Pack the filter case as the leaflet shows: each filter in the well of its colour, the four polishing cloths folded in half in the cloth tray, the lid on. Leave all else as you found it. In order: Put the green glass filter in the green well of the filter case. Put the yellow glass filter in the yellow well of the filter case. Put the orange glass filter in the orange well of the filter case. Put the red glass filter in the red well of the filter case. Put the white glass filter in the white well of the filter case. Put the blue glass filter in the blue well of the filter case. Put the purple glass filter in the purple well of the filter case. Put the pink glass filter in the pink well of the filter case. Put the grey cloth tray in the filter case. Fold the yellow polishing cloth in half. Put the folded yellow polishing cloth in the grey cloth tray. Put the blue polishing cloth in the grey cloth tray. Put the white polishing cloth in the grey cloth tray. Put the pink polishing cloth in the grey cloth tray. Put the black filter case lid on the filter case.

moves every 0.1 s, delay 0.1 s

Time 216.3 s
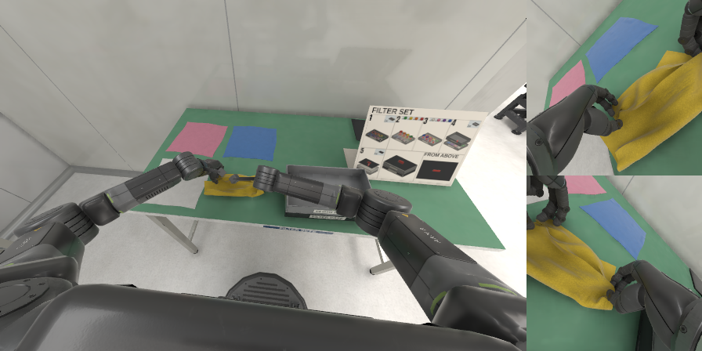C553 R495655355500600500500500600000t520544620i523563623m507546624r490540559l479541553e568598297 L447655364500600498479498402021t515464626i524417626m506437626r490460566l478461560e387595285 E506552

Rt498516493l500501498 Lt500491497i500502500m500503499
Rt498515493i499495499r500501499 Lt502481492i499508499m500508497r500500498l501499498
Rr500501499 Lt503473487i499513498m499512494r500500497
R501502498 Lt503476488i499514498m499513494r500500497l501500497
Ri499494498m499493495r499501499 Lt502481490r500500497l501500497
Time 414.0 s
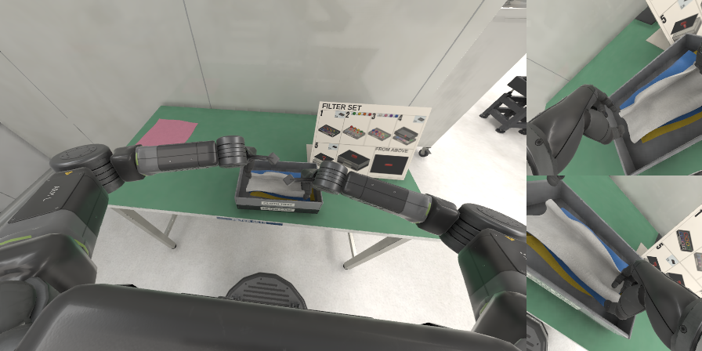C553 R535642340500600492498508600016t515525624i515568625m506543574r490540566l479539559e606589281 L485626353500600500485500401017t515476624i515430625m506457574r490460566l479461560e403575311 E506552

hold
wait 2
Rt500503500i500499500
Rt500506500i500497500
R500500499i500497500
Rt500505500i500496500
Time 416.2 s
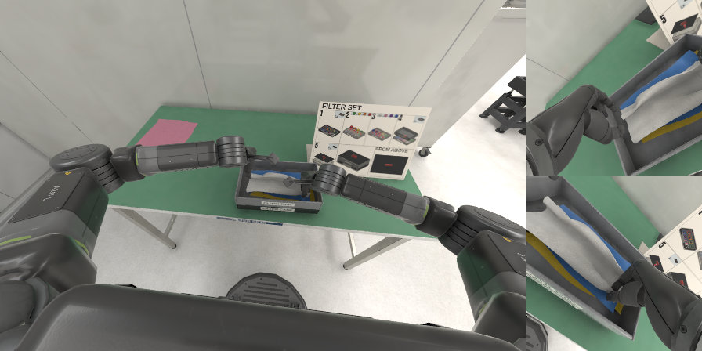C553 R535644340500600492498508600000t515540626i516555626m506543574r490540566l479539559e605590280 L485626353500600500485500401017t515476624i515430625m506457574r490460566l479461560e403575311 E506552

Rm500500497r500500497
Rt501530488m500500497r500500497l501501498 L500499499
Rm500500497l501501498
Rm500500497r500500497l500500498
R500500498m500500497l500500498
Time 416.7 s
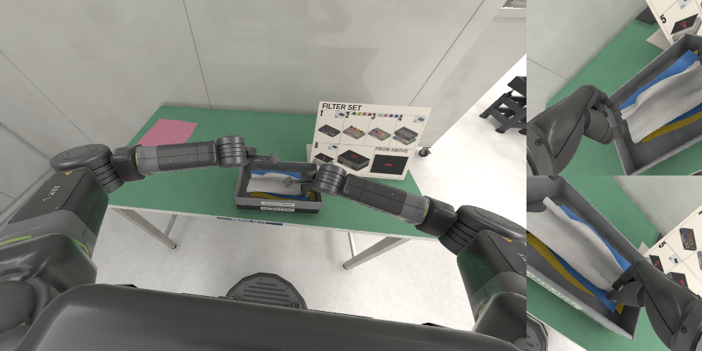C553 R535644340500600492498508600000t515542626i516556627m506544569r490540561l479540555e605590280 L485626353500600500485500401017t515476624i515430625m506457574r490460566l479461560e404575311 E506552

Rm500500497r500501497l500500498
Rm500500497l500501498
hold
Rm500501498r499501499l500501499
Rl500501499
Rr500501499
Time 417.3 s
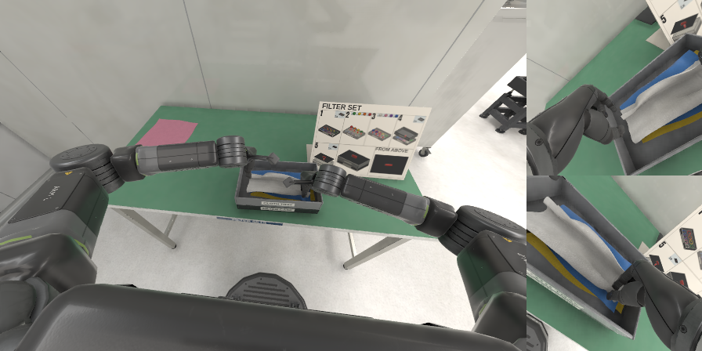C553 R535644340500600492498508600000t515542626i516556627m506545563r490542557l478542551e605590280 L485626353500600500485500401017t515476624i515430625m506457574r490460566l479461560e403575311 E506552

Rr500501499
Rr500501499
Rr500501499
hold
R501498499
R501495499e501495503
R500491500 Le499497501
R500488501
R499487501
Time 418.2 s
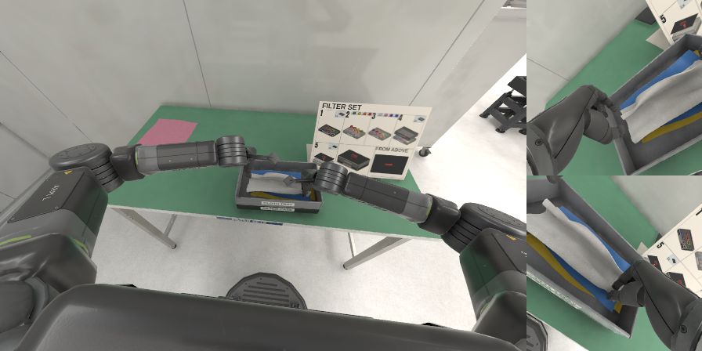C553 R536642340500600492498508600000t515542626i516556627m506545563r490543556l478542551e606588281 L485626353500600500485500401017t515476624i515430625m506457574r490460566l479461560e403574311 E506552

R500487502
R499487502501500500500
R500485502502500500500
R500484501504500500500
R500482501504500500500
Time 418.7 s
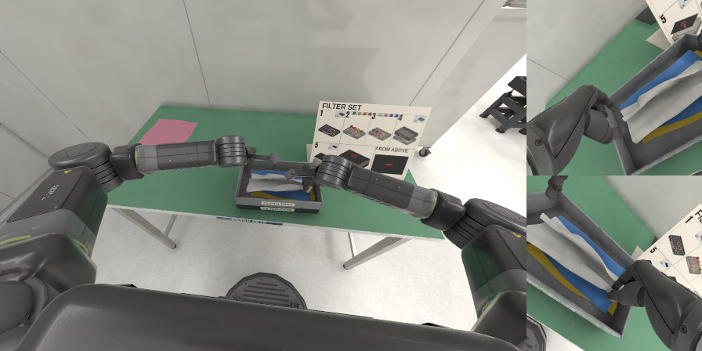C553 R536635341500600493498507600000t515542626i516556627m506545563r490543556l478542551e606586282 L485626353500600500485500401017t515476624i515430625m506457574r490460566l479461560e403574311 E506552

R500484501504500500500
R500486502503500500500
R500491501503500500500
hold
R500498499
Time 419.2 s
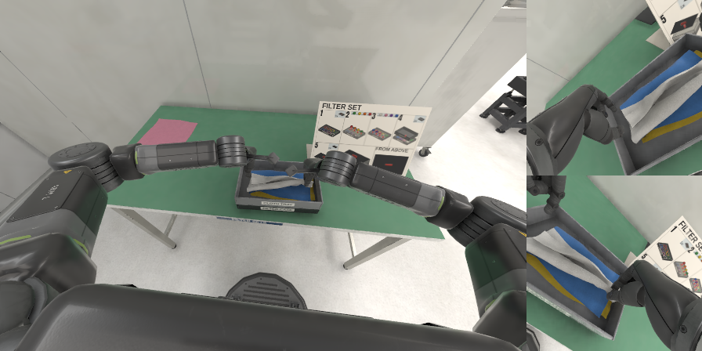C553 R536629342500600500498500600000t515542626i516556627m506545563r490543556l478542551e607584282 L485626353500600500485500401017t515476624i515430625m506457574r490460566l479461560e403574311 E506552

hold
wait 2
R499496500 L500500497499500500500t500499500
R499492501 L499502496
R498489503 L499503494499501500500
R497488503 L499504493498500500500
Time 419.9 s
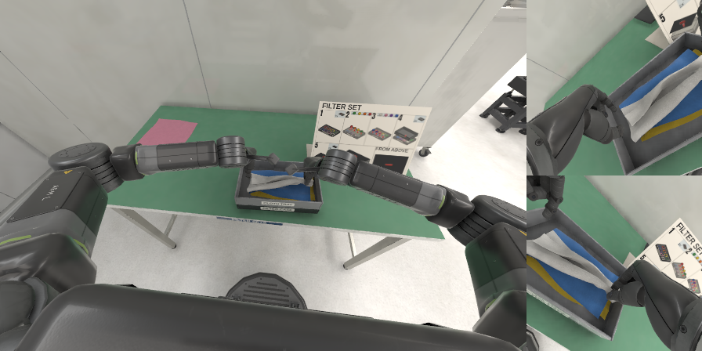C553 R535628343500600500498500600000t515542626i516556627m506545563r490543556l478542551e607583283 L485626352500600499485499401017t515475624i515430625m506457574r490460566l479461560e403574311 E506552

R497487503 L499504492498500500500
R497487504 L499505492498500501500
R497487504 L499505493498500501500
R497487503e498492506 L499504493498500500500
R498487503 L499504493498500500500
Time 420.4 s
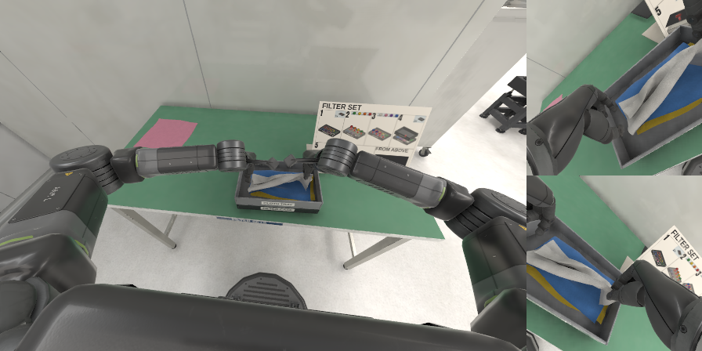C553 R534621345500600500498500600000t515542626i516556627m506545563r490543556l478542551e606581285 L485629348499600496485496401016t515475624i515430625m506457574r490460566l479461560e403575310 E506552

R497487503 L499504492
R497489503 L499504493498500500500
R498490502 L499503494
R499494501
hold
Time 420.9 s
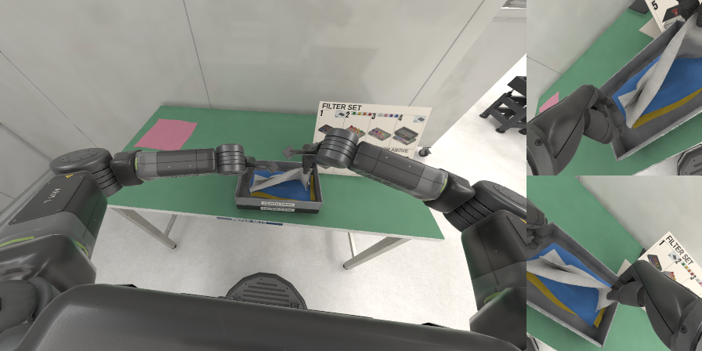C553 R533616347500600500498500600000t515542626i516556627m506545563r490543556l478542551e605578288 L484631345499600493485493401016t515475624i515430625m506457574r490460566l479461560e402576309 E506552

hold
hold
hold
hold
hold
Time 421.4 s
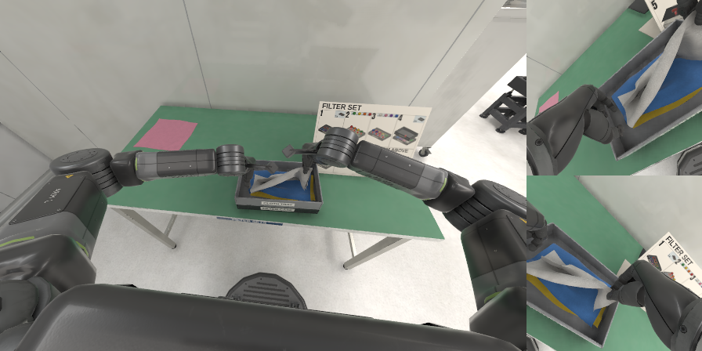C553 R533616347500600500498500600000t515542626i516556627m506545563r490543556l478542551e604578288 L484631345499600493485493401016t515475624i515430625m506457574r490460566l479461560e402576309 E506552

hold
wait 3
L501499499
L504501498
L508502496
L511505494
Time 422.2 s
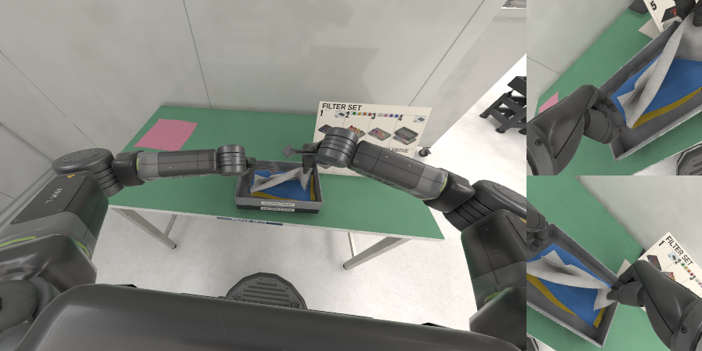C553 R533616347500600500498500600000t515542626i516556627m506545563r490543556l478542551e604578288 L485632345499600493485493401016t515475624i515430625m506457574r490460566l479461560e403577310 E506552

L512506494
L511508495
L508509496
L505511497
L502511498
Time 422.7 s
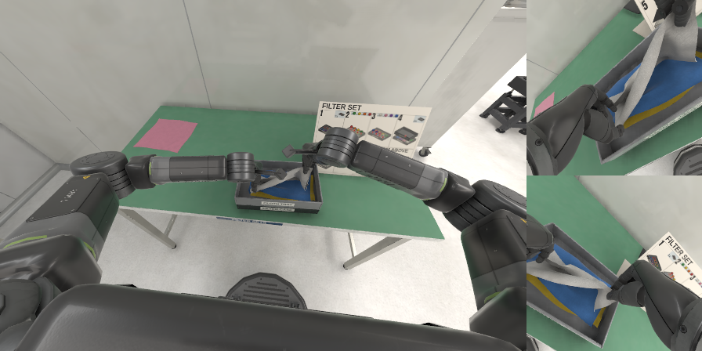C553 R533616347500600500498500600000t515542626i516556627m506545563r490543556l478542551e604578288 L490636343499600493485493401016t515475624i515430625m506457574r490460566l479461560e408580311 E506552

L500510499e502502500
L500509499
hold
L501501499
hold
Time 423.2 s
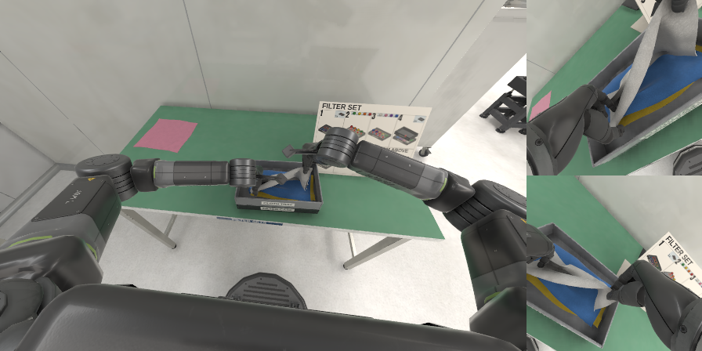C553 R533616347500600500498500600000t515542626i516556627m506545563r490543556l478542551e604578288 L491640343499600493485493401016t515475624i515430625m506457574r490460566l479461560e409582311 E506552

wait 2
Lt500495500i500505500
hold
Lt500495500i500505500
Lt500496500i500505500
Lt500496500i500505500
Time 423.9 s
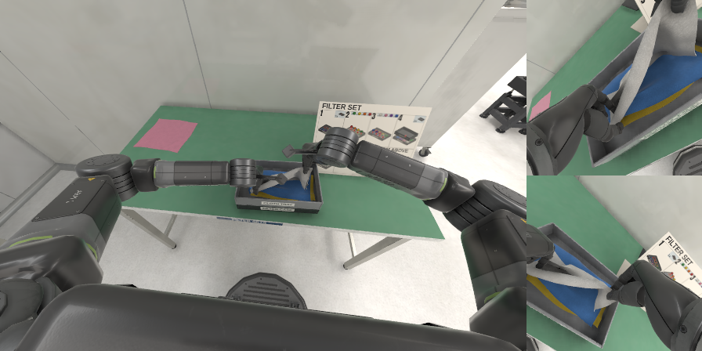C553 R533616347500600500498500600000t515542626i516556627m506545563r490543556l478542551e604578288 L491640343499600493485493401008t515470624i516436625m506457574r490460566l479461560e409582311 E506552

Lt500496500i500505500
Lt500496500i500505500
Lt500496500i501505500
Lt500496500i501506500
Lt500495500i501506500
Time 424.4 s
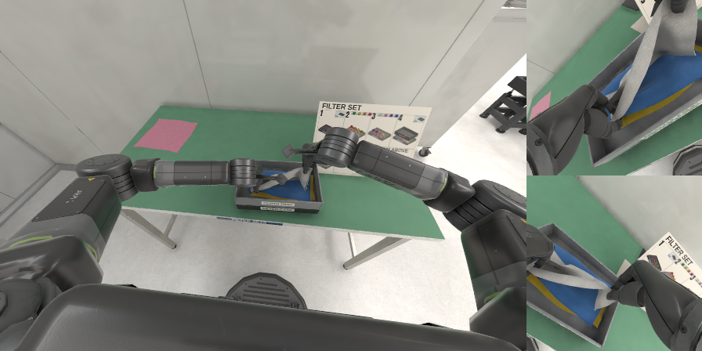C553 R533616347500600500498500600000t515542626i516556627m506545563r490543556l478542551e604578288 L491640343499600493485493401000t515464624i516443626m506457574r490460566l479461560e409582311 E506552

Lt500495500i501506499
Lt500494500i501508498
Lt500493499
Lt500492499
Lt500489496i501511496m500500499r500500499
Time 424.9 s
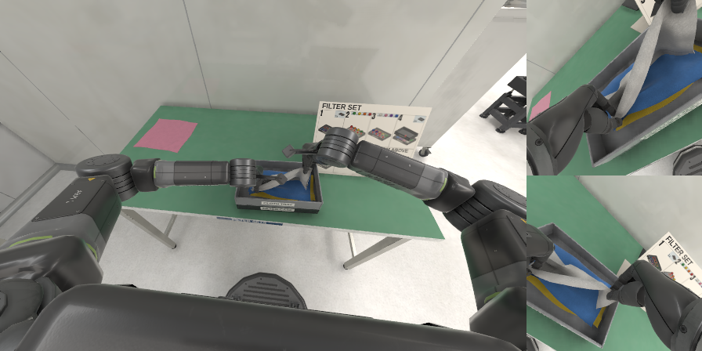C553 R533616347500600500498500600000t515542626i516556627m506545563r490543556l478542551e604578288 L491640343499600493485493401000t515461626i516446626m506457574r490460566l479461560e409582311 E506552

Lt501481493i503519493m500500497r500500497l501499498
Lt502475489i505526489
Li504526488m500500497r500500497l501500497
Lt501474489m500500497r500500497l500500497
Lm500500497r500500497
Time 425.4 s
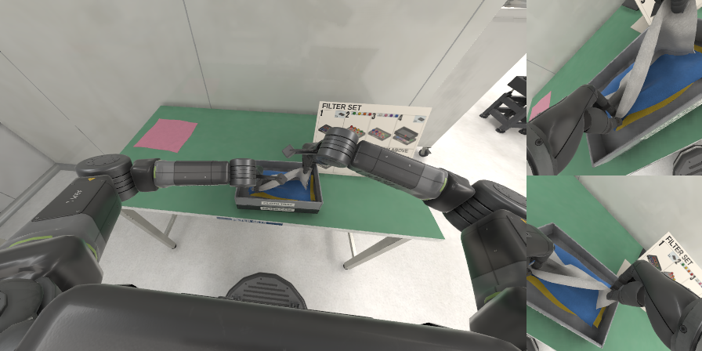C553 R533616347500600500498500600000t515542626i516556627m506545563r490543556l478542551e604578288 L491640343499600493485493401000t515460625i517446626m506456571r490460562l479461557e409582311 E506552

Lm500500497r500500497l500500498
Lm500500497r500500497l501499498
Lm500500497l501499498
Lm500500497r500499498l500499498
L499500498m500500497
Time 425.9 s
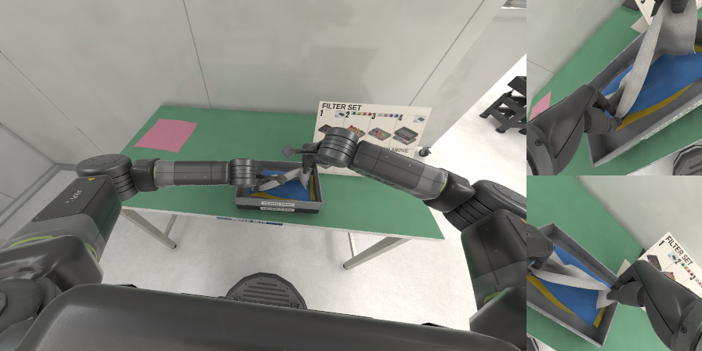C553 R533616347500600500498500600000t515542626i516556627m506545563r490543556l478542551e604578288 L491640343499600493485493401000t515460625i517446626m506456566r490460558l479460553e409582311 E506552

Lm500499498r499499499l500499498
Lr499499499l500499499
L500499499
Lr500499499
Lr500498499
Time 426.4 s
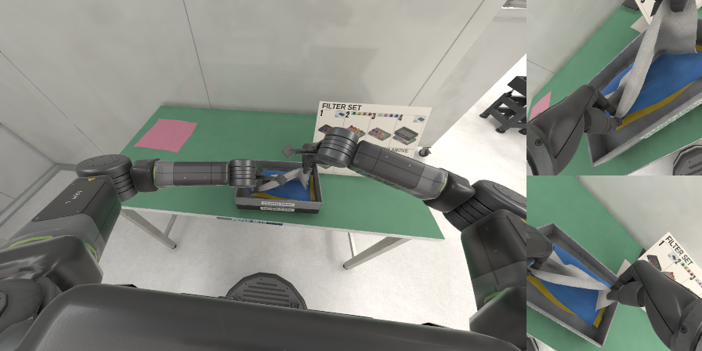C553 R533616347500600500498500600000t515542626i516556627m506545563r490543556l478542551e604578288 L491641343499600493485493401000t515460625i517446626m506455563r490458557l478458551e409582310 E506552

hold
hold
hold
R501498499 L499496500
L499492500
R502497499 L498489501
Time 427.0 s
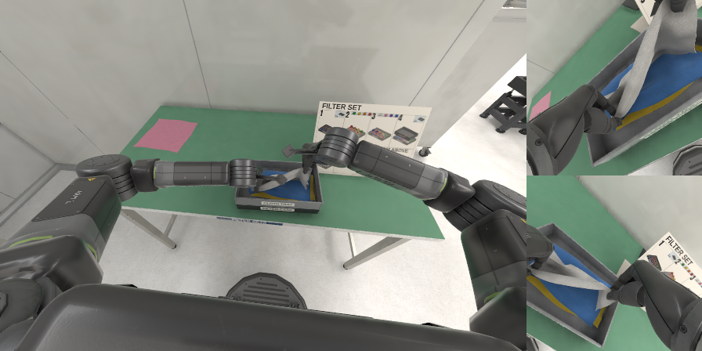C553 R533616347500600500498500600000t515542626i516556627m506545563r490543556l478542551e604578288 L491640343499600493485493401000t515460625i517446626m506455563r490457556l478458551e409582311 E506552

R502497499 L498489501
R502497499 L498488502501500500500
R501497499 L498488502502500500500
R501497499 L497487502503500500500
R501498499 L496487503504500500500
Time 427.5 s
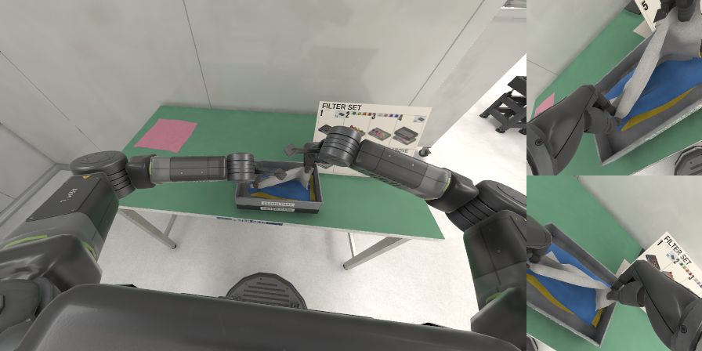C553 R534615347500600500498500600000t515542626i516556627m506545563r490543556l478542551e605578287 L490635344499600494485494401000t515460625i517446626m506455563r490457556l478458551e408580311 E506552

R501498499 L497488503504500500500
R501498499 L498490502503500500500
L499494501
hold
hold
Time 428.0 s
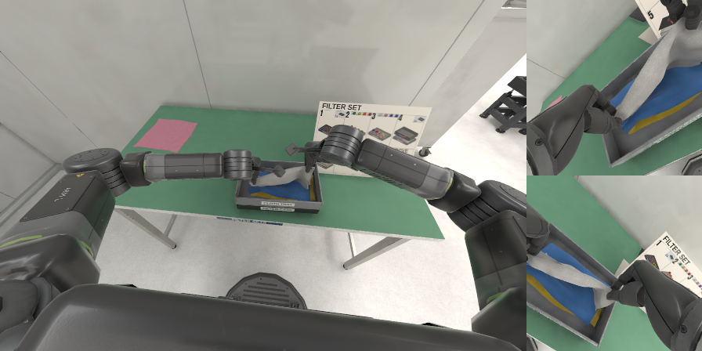C553 R535615347500600500498500600000t515542626i516556627m506545563r490543556l478542551e606577287 L489630346499600499485499401000t515460625i517446626m506455563r490457556l478458551e406578311 E506552

hold
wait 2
R500497498 L499495499
R501495497 L499490500
R501492497 L498484501
R502491496 L498480500e497488503
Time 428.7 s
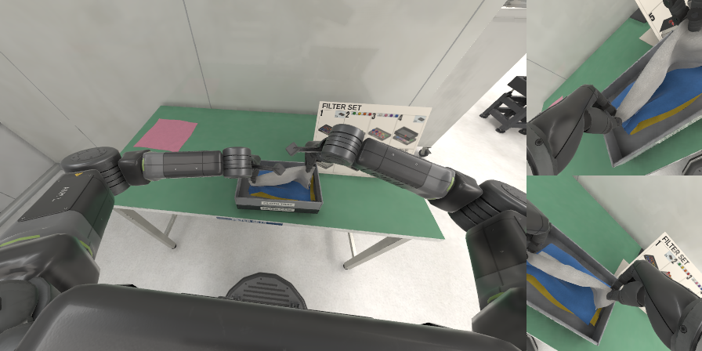C553 R535614347500600500498500600000t515542626i516556627m506545563r490543556l478542551e606577287 L488628346499600499485499401000t515460625i517446626m506455563r490457556l478458551e406577311 E506552

R502490496 L497478500e497486503
R502490495 L497478500
R501490495 L498478500
R501491495 L499478499501501499500
R501491495500499500500 L498478498
